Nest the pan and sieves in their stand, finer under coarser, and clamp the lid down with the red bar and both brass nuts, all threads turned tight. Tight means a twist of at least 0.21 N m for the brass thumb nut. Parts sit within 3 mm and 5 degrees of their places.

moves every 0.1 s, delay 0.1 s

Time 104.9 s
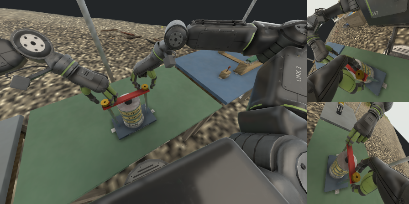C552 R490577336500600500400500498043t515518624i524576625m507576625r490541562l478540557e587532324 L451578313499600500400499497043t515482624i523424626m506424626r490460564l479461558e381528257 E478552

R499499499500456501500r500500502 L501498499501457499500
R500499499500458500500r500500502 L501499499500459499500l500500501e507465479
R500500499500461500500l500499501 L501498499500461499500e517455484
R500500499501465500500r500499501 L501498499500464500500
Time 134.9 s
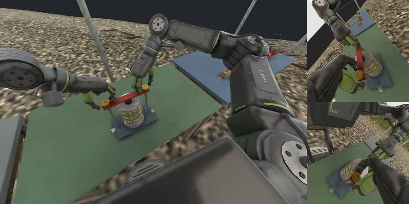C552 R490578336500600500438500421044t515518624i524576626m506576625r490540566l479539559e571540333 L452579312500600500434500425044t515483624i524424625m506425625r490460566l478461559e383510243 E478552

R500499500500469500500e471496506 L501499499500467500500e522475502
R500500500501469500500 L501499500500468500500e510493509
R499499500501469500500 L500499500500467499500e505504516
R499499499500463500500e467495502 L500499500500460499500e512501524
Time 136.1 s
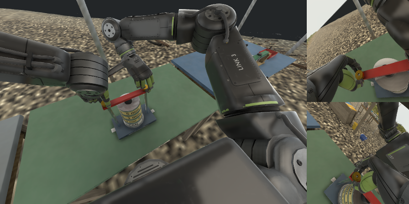C552 R490578336500600500574500432028t515526624i525568626m506569626r490540566l479539559e538524332 L452578313500600500573500432027t515474625i524432626m506431625r490460566l478461559e414492260 E478552

Rt505539482i497478492m499480491l501500497 Lt505461481i498521492m499519491
R500499499500501500500t505536483r500500497 Lt505463482i497520493r500500497l501500497
R500499499500515500500t505537483i497476492m500479492r500500497l501501497e505498500 L500498499500515500500t505462481i497522492m499521491r500500497
R500499499500534500500m501480492 L499498499500536500500l500500498
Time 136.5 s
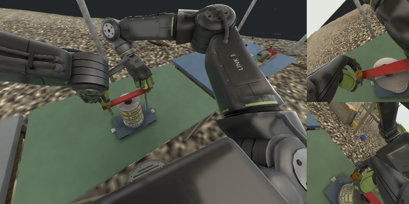C552 R489578336500600500573500432023t515530623i523568625m505568624r490540563l479539556e538524332 L452579312500600500573500432022t515470623i525433625m506433624r490460563l479460557e414492260 E478552

R500499500501545500500r500500497l500501498e524501502 L499498499501549500500t505463482i497521493m500520492r500500497l500500498
R500499500500549500500t504535484i497479493m499482492r500500497l500500498 L499498499501552500500t504465484i496519494m501518493l500500498e450523471
R500499500500546500500t503532486i498480493m499483493l500500498 L499498499500548500500t503467485i496517494m501516493r500499497l500499498
R500499500500543500500t502529488i498481494m499485494r500501497l500501498 L499498499500545500500t502470488i496516495m501515494r500499497l500499498
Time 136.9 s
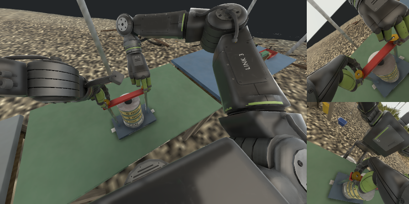C552 R490578337500600500523500403023t516530623i524568625m507567625r490540560l479540554e547523333 L452579313500600500519500402022t516470624i525434625m505433625r490460560l479460554e397498251 E478552

R500499499500539501500t501527489i498482494m500486494 L500498499500542500500t502473489i497515495m501514494e473523483
R500499499500536501500t501526490i496484495l500501499e536507497 L500498499501539500500t501475491i497514496m501513495r500499498l500499498
R501499499501535500500t501525490m499487495r499501499l500501499e535511497 L500498500501537500500t501476491i497513496m500512495e478533498
R500499499501534500500t501525491i497485495m499488495 L500498500500536500500r499499499l500499499e477547507
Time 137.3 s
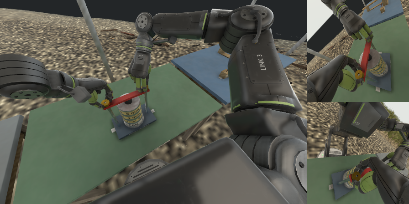C552 R490578337500600500465500406023t516529623i525567625m507567625r490541557l478541552e562525332 L452579312500600500458500409023t516471624i524434625m506433625r490459557l478459552e384508244 E478552

R500499499500533501500t501524491r499501499 L500499499500539501500t502476492i498512497m500512496r499498499e481556514
R500499499500533501500t502525491r500502499 L499499499500541501500t501475491i498512496e489553518
R500499499501533500500 L499499499500540500500i498513496
R499499499501533500500t506526490m500487495 L500499499500537500500
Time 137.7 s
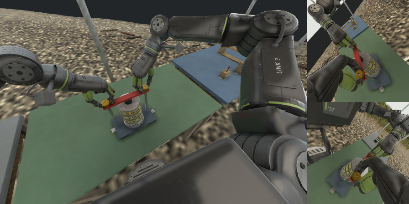C552 R490578336500600499425500434024t512529623i525567625m506568625r490542556l478542551e575525328 L451579313500600500416500446023t517471624i524433625m506433625r490457556l478458551e376530249 E478552

R500499499500533500500e520489486 L501499498500535500500
R500499498500533500500t509527490 L501499498500536500500t496475490i498515495m500511495
R500499498501533500500 L500499498500536501500t494475490e515507526
R500499498501533500500t512527490m499487495e510484487 L499500500501535501500t493474490i499512496m500512495
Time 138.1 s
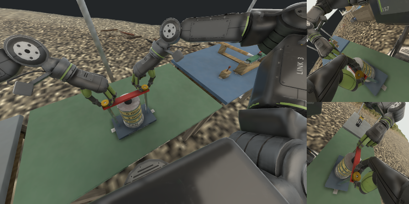C552 R490578336500600499403500477022t509529623i525566625m507567625r490543556l478542551e583521322 L452578312500600499400500496022t520471624i523435625m506434625r490457556l478458551e380538258 E478552

R500500498500533500500e508491491 L500500501501535500500t494473489i499512496m500514494
R499499497500533500500e503496495 L500499501500535500500t494471488i499513496
R499499498500533500500e500497498 L501499501500535501500
R499499498500533500500t511527489i496487496 L501499501501535501500t492472488i498512496e524496524
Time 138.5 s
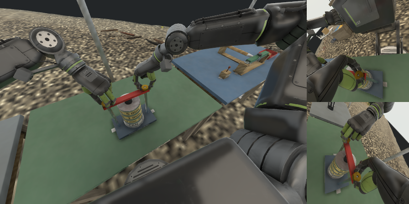C552 R490578336500600500403500525023t511529623i525565625m506567625r490543556l478542551e587516318 L451579313501600500411501546021t520470624i524436625m505433625r490457556l478458551e387540269 E478552

R499499498500533500500 L501499500501535501500t490473489
R499499498501532499500t512527489 L502499500501534501500e524495520
R499499499501522499500 L502499500500523501500t489473489
Rt513529489m499486495 Lt487474490i499511497
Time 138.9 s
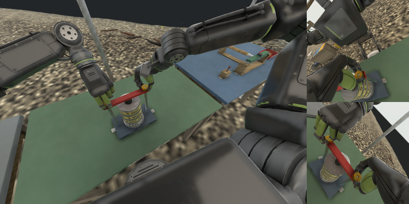C552 R490578335499600500424500565023t511528623i524565625m506568625r490543556l478542551e583510317 L451579313501600500444501583021t522470624i523436625m505434624r490457556l478458551e396539277 E478552

L504499501501502501500
Rt498525490i498487496m500482493 Lt488477490i499506498
Rt492517493i499488496m500485494 Lt487478491i499504499m501514495
Rt490506498i500490497m500487495 Lt487479491m501514495
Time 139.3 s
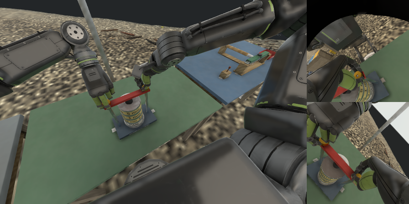C552 R489578335499600501430499571000t528548617i522559623m505565624r490543556l478542551e582509317 L451579313501600499451501587018t520469623i524439624m506433625r490457556l478458551e399539279 E478552

Rt490499502i500494498m500490497 Lt488480492
Rt489494504i500497500m501493498 Li499504499m500513495
Rt490492504i499498500m501494498 Lt493485495i499503499m499511496
R507500499499499499500t492486505i500502500m501498498r500499502l500499501 L505499501501499501500t496494499i500501500m500504499
R507500499499498499500t490475507i501511501m500507500r500498506l501498505 L505499501501498501500t500501500i500499500m500499500
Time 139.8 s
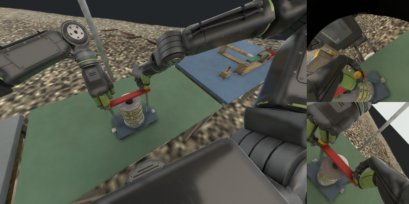C552 R489578335499600501430499571000t528550617i523559624m506564625r490543556l478542551e582509317 L452579312501600499450501587019t519469624i524438624m507432625r490457556l478458551e399538279 E478552

R507500500500498499500t489466507i501518501m500513500r500496507 L505499501501497501500t499503500i500497500m500497500
R507499500500498499500t488464507i501517501m500513501r500498507l501498507 L504497501t498504500i500495500m500495500
R507493500t486463505i500510500 L503488501t495514500i500486500m500488500r500501502l500501501
R504481501t491483501m500503500r500501503 L501478500t494514499i500484500m500492500r500502506l501502505
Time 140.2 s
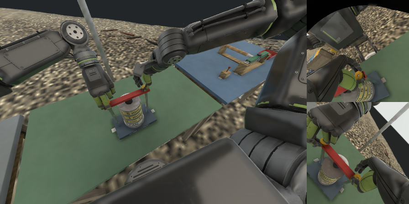C552 R490577335499600500428499569035t521526623i524575625m506576625r490540563l479539556e583509317 L452578313500600499448501585027t521474624i524435625m507429625r490457556l478458551e398538279 E478552

R512472504t497498500r500500502 L490473491t495511500i500490501m499496500r500502504l500502504
R524471507t501505500r500500501 L479472480t498503500r500501507l501501506e483487482
R536475509 L470475472r500501505e475487473
R542480511t501503500 L467481468t500498500i500501500r500501505l501501504
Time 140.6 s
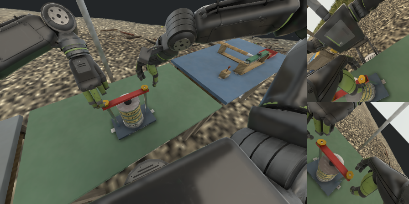C552 R495567337499600500427500569051t514512624i524578625m506579625r490540566l479539559e589510312 L448568309500600500448500585051t515487624i524421625m506422625r490459561l478460555e395534274 E478552

R538486511 L470487472r500500502l500500502
R527490508 L479490481r500500501
R514494505 L488494490
L495498496500500500500
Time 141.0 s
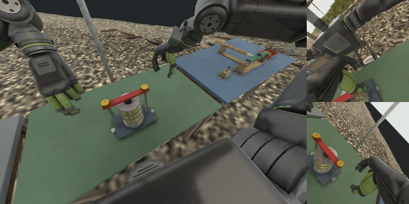C552 R511561342499600500427499569049t515515624i524578625m506579625r490540566l479539559e602519306 L435561299500600500448500585049t515485624i524422625m506422625r490460566l478461559e385532264 E478552

R500499499
hold
hold
hold
R497500498500496500500t500502500i500499500m500499500
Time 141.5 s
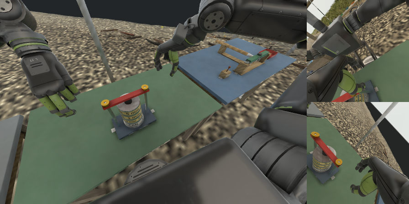C552 R512561342500600500427500569049t515515624i524578625m506579625r490540566l479539559e603519306 L434561298500600500448500585049t515485624i524422625m506422625r490460566l478461559e384532263 E478552

R493501497500492500500t501507500i500496500m500497500r500500499l500501499
R489502496500487500500t500503500i500498500m500499500r500501500l500501500
R487502495500484500500t500499500i500500501r500500501l500500501
R487502495500482500500i500502500r500500501
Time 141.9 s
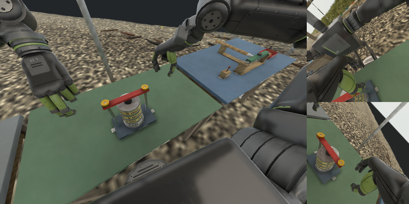C552 R509561341500600500420500560042t515520624i524576625m506577625r490540565l479539559e602520307 L434561298500600500448500585049t515485624i524422625m506422625r490460566l478461559e384532263 E478552

R487502495500482500500i500501500
R487503495500482500500
R486503495500482501500
R486503495500481501500
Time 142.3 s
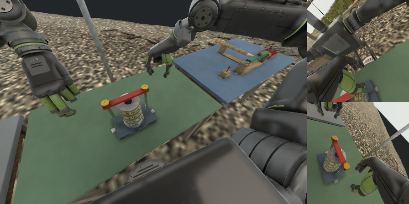C552 R504563340500600500407500537046t515516624i524577625m506577625r490540566l479539560e599520311 L434561298500600500448500585049t515485624i524422625m506422625r490460566l478461559e384532263 E478552

R487503495500481500500
R487503495500482500500
R487503495500482500500e486500511
R487503495500482500500e485500511
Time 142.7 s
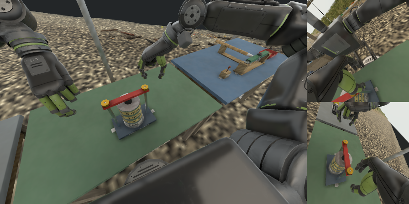C552 R498564338500600500400500510046t515516624i524577625m506577625r490540566l479539560e593522316 L434561298500600500448500585049t515485624i524422625m506422625r490460566l478461559e384532263 E478552

R487503495500482501500e484502512
R487508495500483501500
R488513495500485500500t500501500i500499500
R493520497500490500500t500506500i500497500m500498500r500500499l500500499
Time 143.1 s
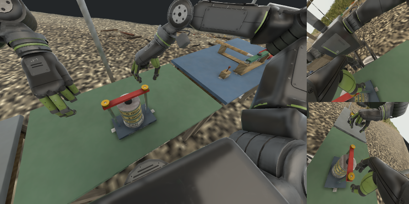C552 R492567337500600500401500483046t515516624i524577625m506577625r490540566l479539560e587522321 L435561298500600500448500585049t515485624i524422625m506422625r490460566l478461559e384532263 E478552

R497523498500495500500t500501500i500499500m500500501
R500520498t500506499i500497499m500497499
R500513498501499500500t500505500i500494500m500494500
R500507499501498500500t500510500i500488500m500488500r500500501l501500501
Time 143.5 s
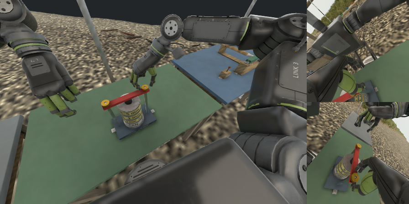C552 R490576336500600499404500473042t515520624i524575625m506576625r490540566l478539559e584527324 L435561298500600500448500585049t515485624i524422625m506422625r490460566l478461559e384532263 E478552

R500501499500497500500t500508501m500489501
Rt501509498i499496499m500496498r500500499l500500499
R501500499500499500500t502524492i498491496m500491495r500500497l500500498
Rt504538483i497483494m499484492l501500497
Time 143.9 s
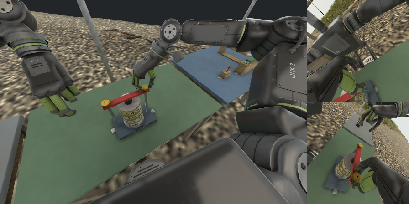C552 R490578336500600500405500470027t515526625i524567626m506567626r490540566l479539560e584528325 L435561298500600500448500585049t515485624i524422625m506422625r490460566l478461559e384532263 E478552

R500499499t504538482i498481493m499483492r500500497
R499499499500502500500t504537482i498480493m499482492r500500497l501501497
R499499499500513500500t504539481i497478492m500479491r500500497e505491494
R499499498500525500500r500500497l500500498
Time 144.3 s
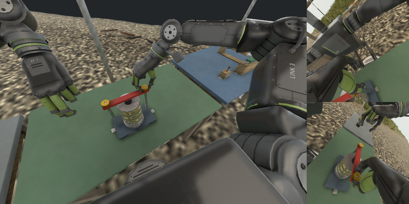C552 R490578336500600500404500471023t516529624i524567625m506568624r490540562l479539556e584528325 L434561298500600500448500585049t515485624i524422625m506422625r490460566l478461559e384532263 E478552

R499499498501532500500t504537482i497480493m499480492r500500497l500500498 L500499498
R499499499501533500500t507535484i498483494m498481492l500500498
R499499500500533500500t510532486i498486495m498482493r500501497l500501498e500475488
R499499500500532500500t513529489i497488496m499484494l500501498e496479492
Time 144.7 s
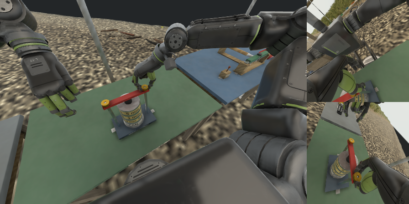C552 R490578336500600500401500512022t508530623i525564624m506568625r491540559l479540553e587521320 L435561298500600500448500585049t515485624i524422625m506422625r490460566l478461559e384532263 E478552

R499499500500533499500t516526491i497490497m499485495e493485497
R500499500500532499500t518524492i497491498m499487496r499501499l500501499
R500499500501521500500t519523493i497492498m499486495
Rt520522493i497492498m499486495r499501499l500501499
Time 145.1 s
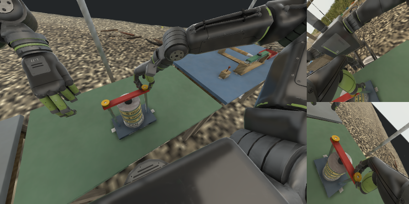C552 R490578335500600499416500555022t505530623i525564624m506569625r490541557l479541552e585514318 L435561298500600500448500585049t515485624i524422625m506422625r490460566l478461559e384532263 E478552

Rt518521493m500490496r500502499
Rt517520494i497491497m500492497
Rt517520494i497489497
Rt517522493
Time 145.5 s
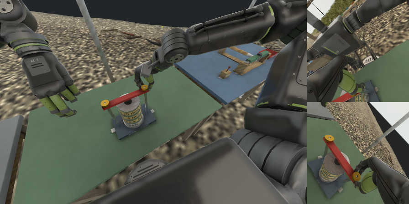C552 R490578336499600501420499560023t509529623i525566625m505566625r490543556l478542551e584513317 L435561297500600500448500585049t515485624i524422625m506422625r490460566l478461559e384532263 E478552

Rt512524491i498487496m500490496
Rt506526491i498487496m501489496
Rt499524491i498486495m501488495
Rt496524490i498485495m501486494
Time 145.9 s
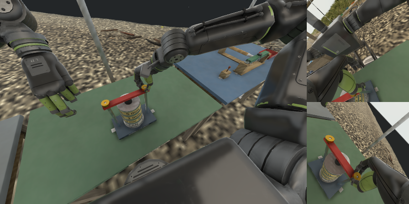C552 R490578335499600500420499560019t526532623i524565625m505566625r490543556l478542551e584513318 L435561297500600500448500585049t515485624i524422625m506422625r490460566l478461559e384532263 E478552

Rt498513496i499492498m500493497
R500500498500498500500t501500500i500501500m499500500
R500499498500497500500t500498500i500503500m499502500
R501498498t500496500i500505500m500504500
R500492499t497488500i500510500m501510500r500499502l500499501
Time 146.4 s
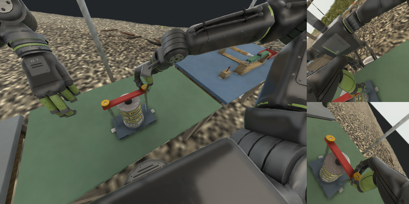C552 R490578335499600500419499559023t526530623i524567625m504568625r490543556l478542551e585513318 L435561297500600500448500585049t515485624i524422625m506422625r490460566l478461559e384532263 E478552

R500482499t494486501i500511500m502513500r500497503l501498505
R507474502t492489501i500507500m502508500r500499505l500499504
R520470506t493495500m501502500r500499503l501498504
R533473510t495498500r500501505l500499504e531509482
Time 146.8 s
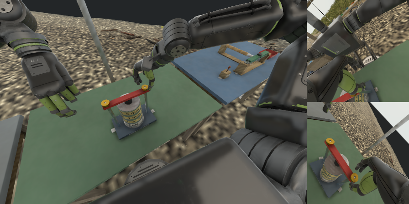C552 R491572336499600500419499558047t520517624i524578625m506580625r490541559l478540554e587512316 L435561297500600500448500585049t515485624i524422625m506422625r490460566l478461559e384532263 E478552

R543479512r500499505l501499504e535517480
R541484512r500499505
R532488510
R519493505l500500501
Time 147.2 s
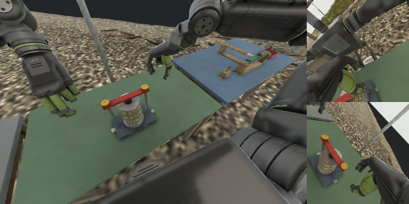C552 R507562341499600500419499558049t516515624i524578625m506579625r490540565l479539559e601519308 L435561298500600500448500585049t515485624i524422625m506422625r490460566l478461559e384532263 E478552

hold
R500498499500500499500
hold
R500499499
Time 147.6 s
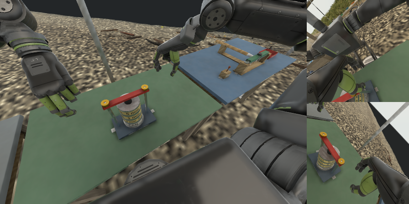C552 R512561342499600500419500558049t515515624i524578625m506579625r490540566l479539559e604522306 L435561298500600500448500585049t515485624i524422625m506422625r490460566l478461559e384532263 E478552

hold
hold
hold
hold
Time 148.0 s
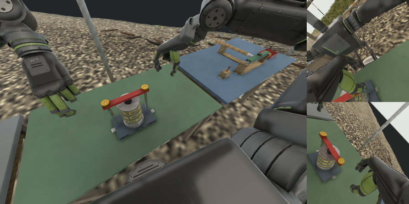C552 R512561342500600500419500558049t515515624i524578625m506579625r490540566l479539559e604522306 L435561298500600500448500585049t515485624i524422625m506422625r490460566l478461559e384532263 E478552

hold
hold
hold
hold
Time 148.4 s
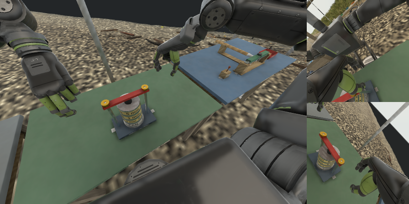C552 R512561342500600500419500558049t515515624i524578625m506579625r490540566l479539559e604522306 L435561298500600500448500585049t515485624i524422625m506422625r490460566l478461559e384532263 E478552

hold
hold
hold
hold
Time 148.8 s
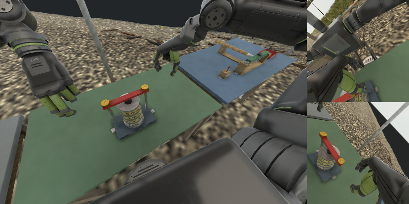C552 R512561342500600500419500558049t515515624i524578625m506579625r490540566l479539559e604522306 L435561298500600500448500585049t515485624i524422625m506422625r490460566l478461559e384532263 E478552

done
